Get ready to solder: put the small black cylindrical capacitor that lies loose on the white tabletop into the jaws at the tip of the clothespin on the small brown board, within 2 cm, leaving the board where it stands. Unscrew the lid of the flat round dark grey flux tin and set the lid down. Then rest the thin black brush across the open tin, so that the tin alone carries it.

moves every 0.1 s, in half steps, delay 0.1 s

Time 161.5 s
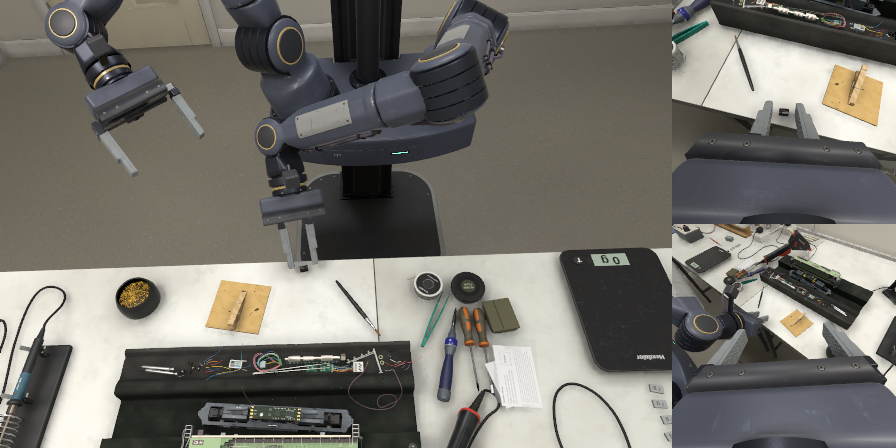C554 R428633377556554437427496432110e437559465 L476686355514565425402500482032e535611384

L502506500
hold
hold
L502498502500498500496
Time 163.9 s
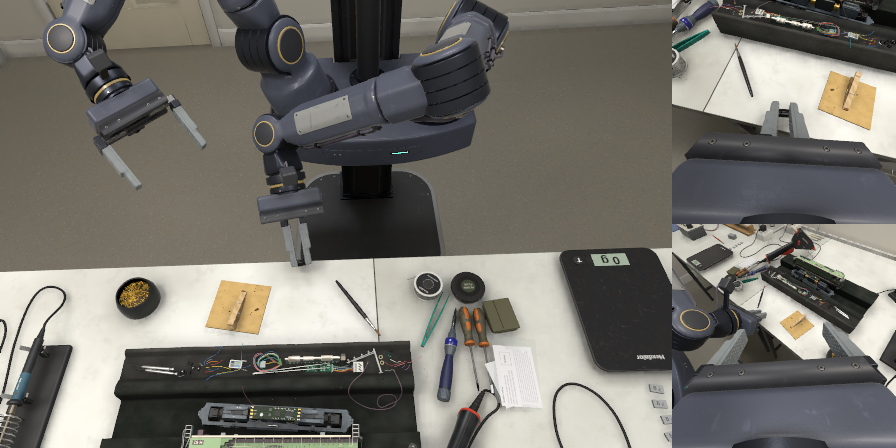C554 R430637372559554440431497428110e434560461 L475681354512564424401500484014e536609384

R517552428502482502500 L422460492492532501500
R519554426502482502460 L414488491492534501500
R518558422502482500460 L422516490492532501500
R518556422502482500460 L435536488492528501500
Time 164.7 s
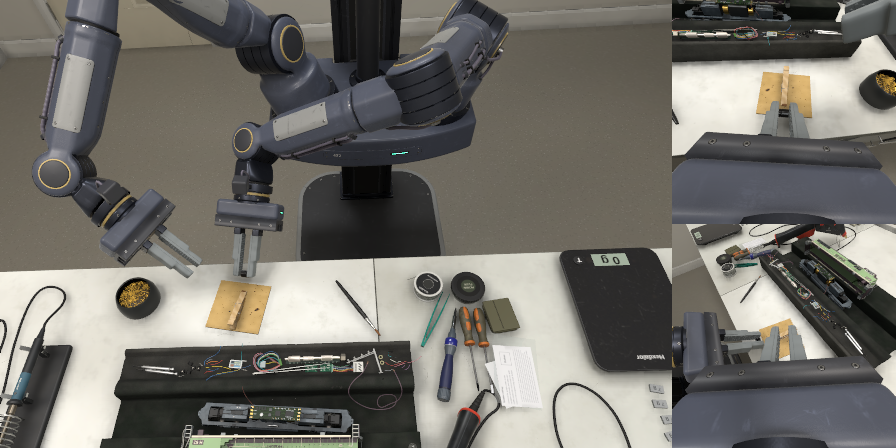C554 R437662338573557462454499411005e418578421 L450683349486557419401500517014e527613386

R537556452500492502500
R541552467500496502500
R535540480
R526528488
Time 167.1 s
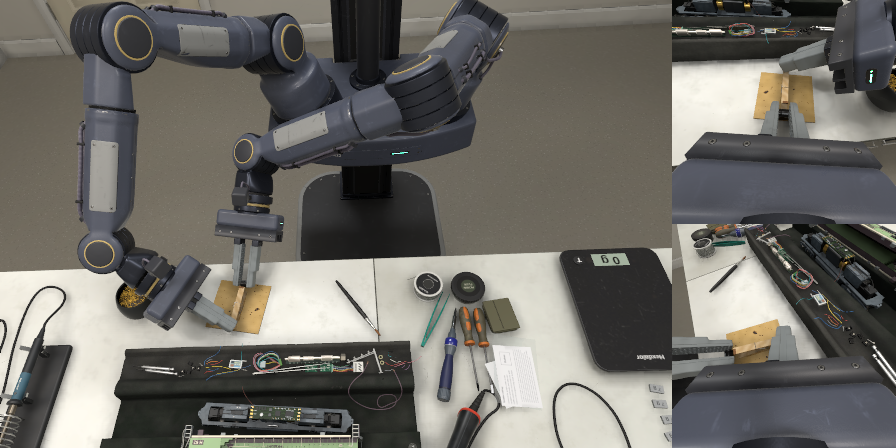C554 R448685326575557466459500409000e416597401 L449686346486557419402500518014e527616385

L498498486
L498498488
L501498496
L502498500
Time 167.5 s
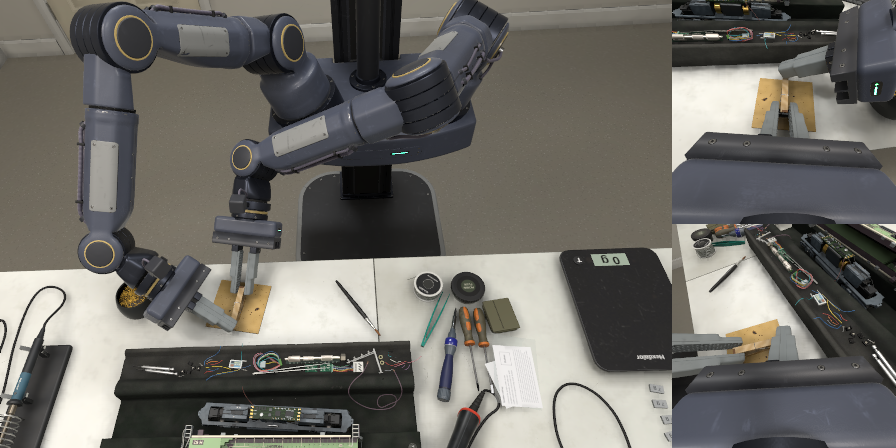C554 R448685326575557466459500409000e416597401 L449686342486558419402500518014e527617385

R503500506
R503494506
R503486506
R503480504
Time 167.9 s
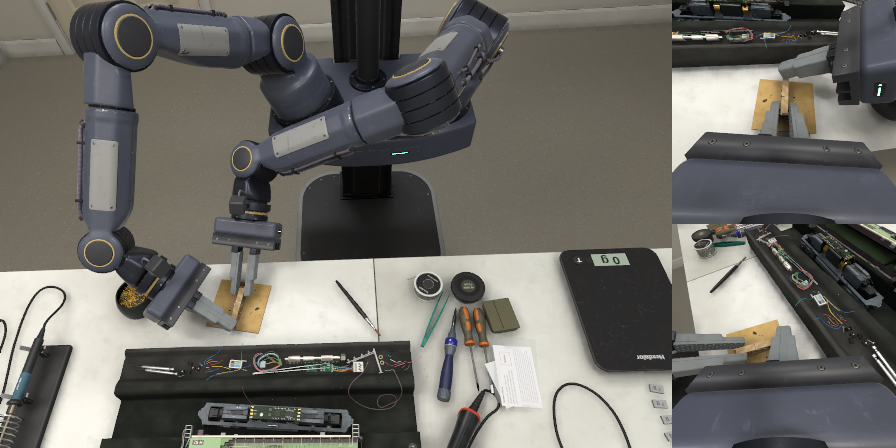C554 R448684327575557467459500409000e417596402 L449686342486558419402500518014e527617385

R502474502
R502476502 L502498502500500500518
R502484502
hold
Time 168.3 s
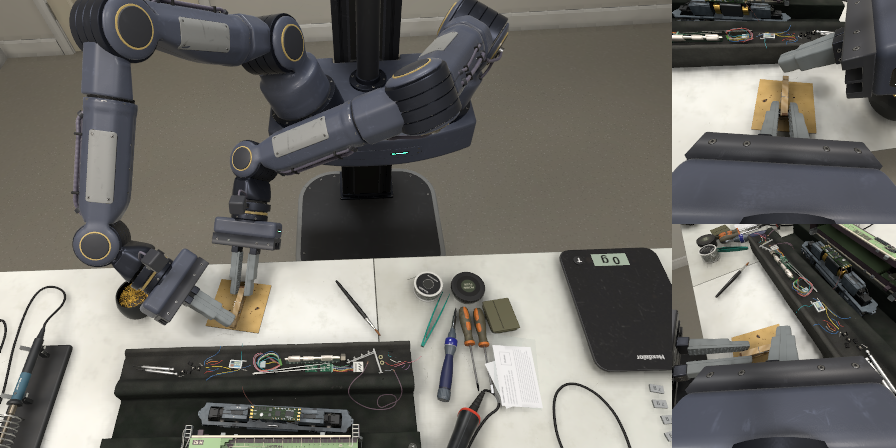C554 R448680327575558467460500409000e417593403 L449686342486558419402500518014e527617385

R500498502
hold
hold
R500496502 L503496504
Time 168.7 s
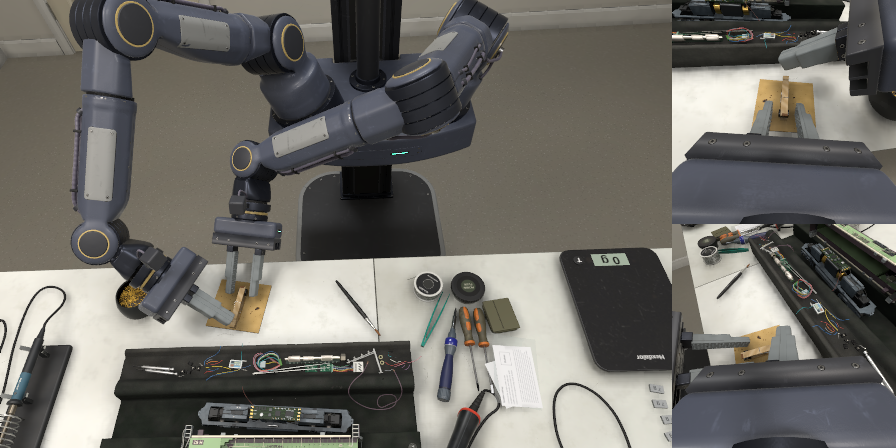C554 R448679327575558467460500409000e418593403 L449686342486558419402500518032e527617385

R493484505 L504490514
R483470511 L505480521
R480464513 L506468525
R480468511 L506462523
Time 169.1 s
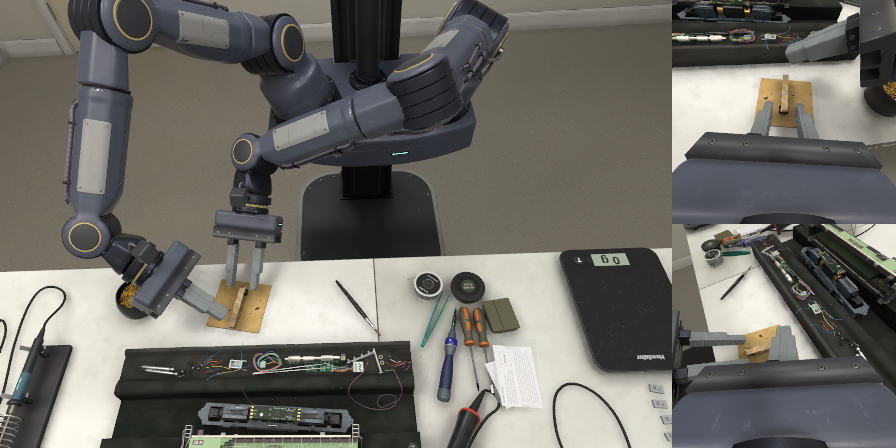C554 R445675328575557467459500409000e417591405 L450683345486558419402500518032e527615385

R489480508 L503462518
R496492503 L504464514
L503478508
R502498502
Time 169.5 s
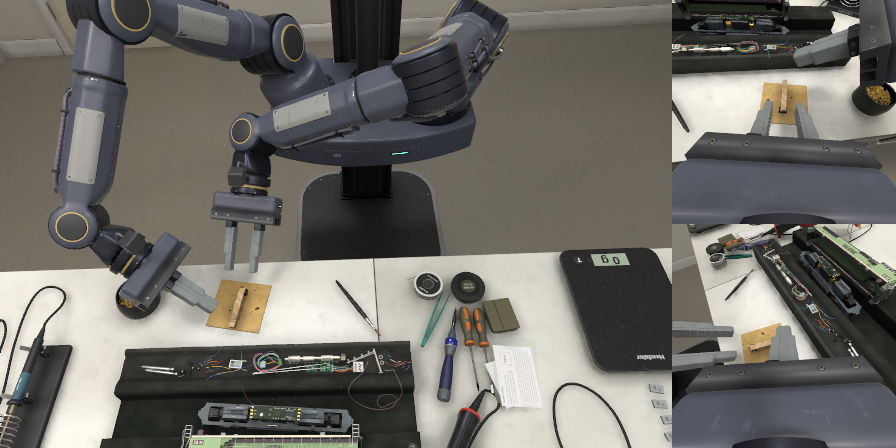C554 R443672329575558467459500409000e417589407 L450676348486557419402500518032e529609387

hold
hold
L509480507502504498540
L520462509505508495500
L537464506513518490500
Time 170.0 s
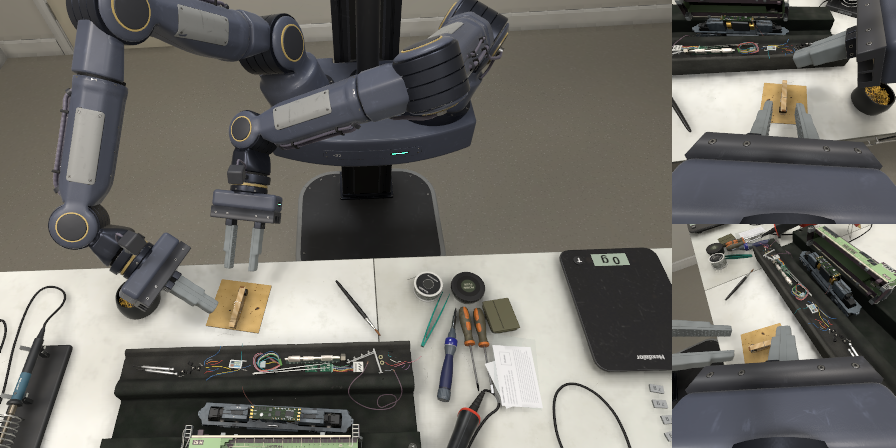C554 R443672329575558467459500409000e417589407 L451674349485558420402501519032e530608387

L553478502518528483500
L568488497523538478500e605476484
R505496503500500500540 L581492497528544473500e615484486
R517488507497498496540 L594494495528550469500e621486495
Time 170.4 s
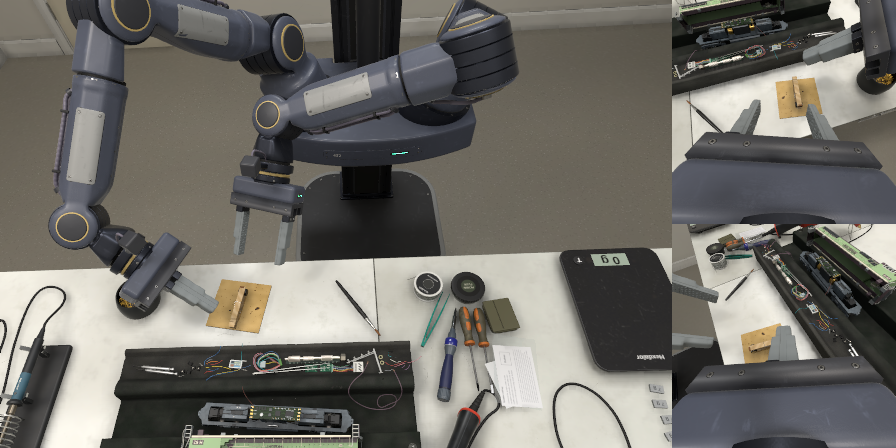C554 R443672329575557467460500409000e417589407 L461669350478570432408509539072e548601385

R534480511497494494540 L596494495525556468500e612492503
R563484516498488490540 L592494496519554469500e596502503
R592492516498486488540 L580496495514548473500
R604500518496484486540 L578500494512548474500
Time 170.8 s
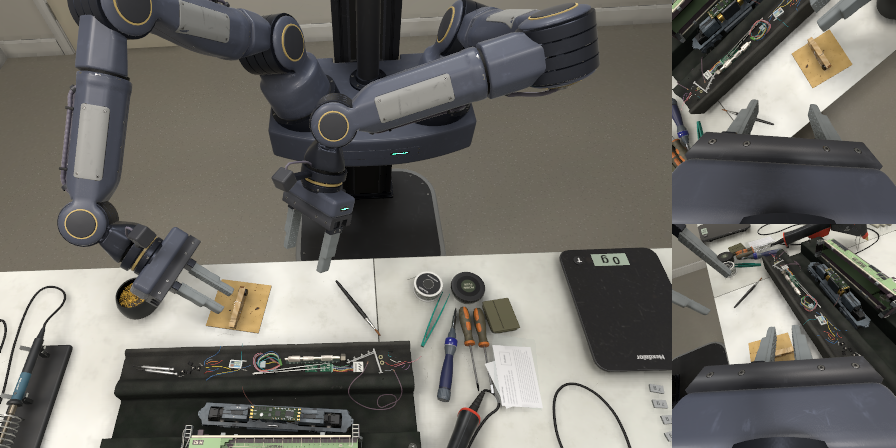C554 R451669331579554470464501407029e418587408 L481668348474586456434518573072e572599385

R608500519496484485532 L584500493510552472500
R606500518498484484500 L586502495508556474500
R606500518498484486500 L588504494506558477500
R608498517496484485500 L584504493505556479500
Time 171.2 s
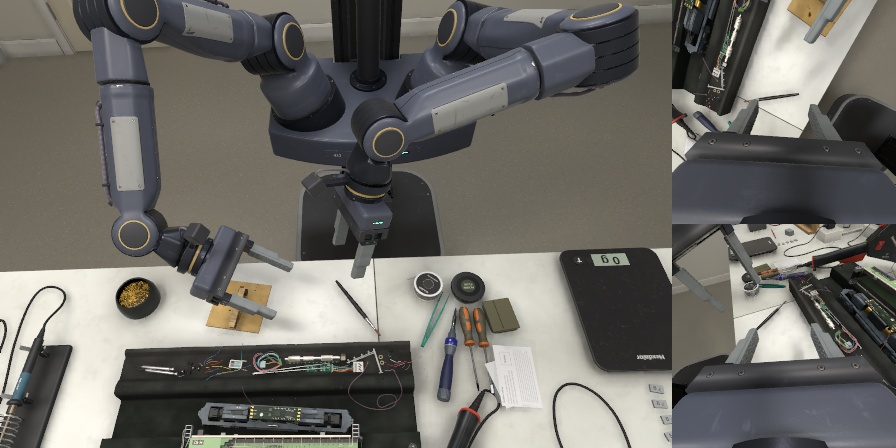C554 R476670335588542480477502403075e422590402 L501668347478594474476521595072e589602388

R606498520496482485500 L576504494505552481500
R604500518496484486500 L576508494505554481500e541526506
R604500518496484486500 L586510493505558481500e544528507
R598500517498484486500 L594512491507562481500e540524510
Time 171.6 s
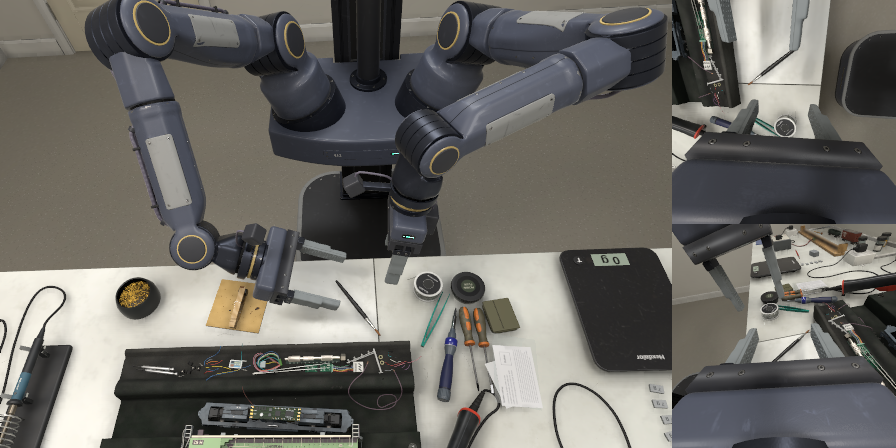C554 R497670339594533490488502401075e425594397 L517669346483597484514518597072e596605390

R590498516498486486500 L598514491507568479500e536522511
R569498513498490488500 L594514491507564481500
R542498510497494492500 L580514493505554483500
R521500507 L564524496506544487500
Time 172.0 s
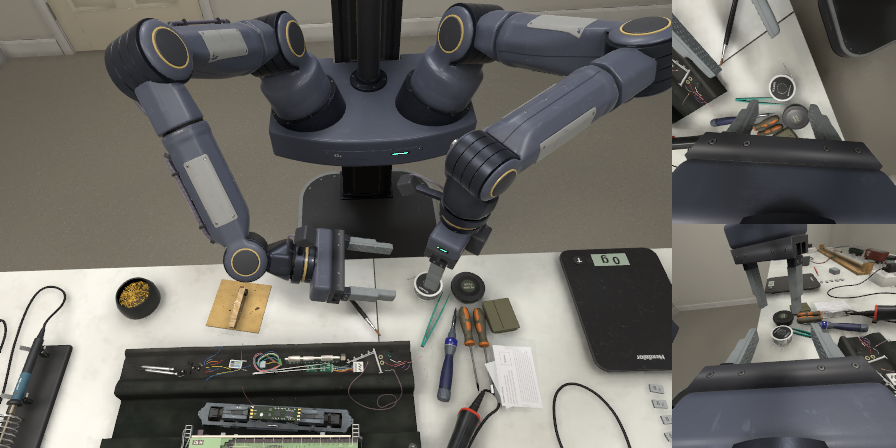C554 R516670342597524499499501400075e430600390 L537672344492600496559508580072e605609392

L550536496504534489500
L528540498501520494500
L510538500499508496500
L502522502500502498500
